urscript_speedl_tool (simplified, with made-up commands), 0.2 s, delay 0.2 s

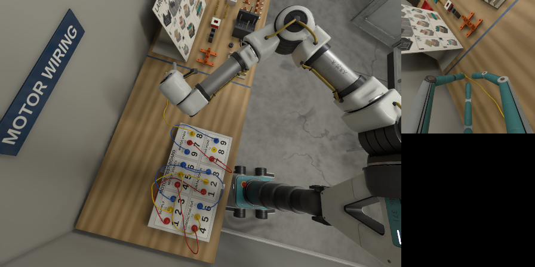R -30 727 439, -3 80 60, 4 60 -80, 20, tips 0 -16 199, 14 9 200, -14 9 200. Base. Camera 847, 11 96 24, 99 -12 0

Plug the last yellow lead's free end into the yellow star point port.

speedl(in_tool([-0.016, 0.082, 0.139, 0.07, -0.03, -0.02]), a=5)
rq_move(225)
set_thumb([0.000, 0.000, 0.000])
set_index([0.000, 0.000, 0.000])
set_middle([0.000, 0.000, 0.000])
set_base([0.000, 0.000, 0.00])
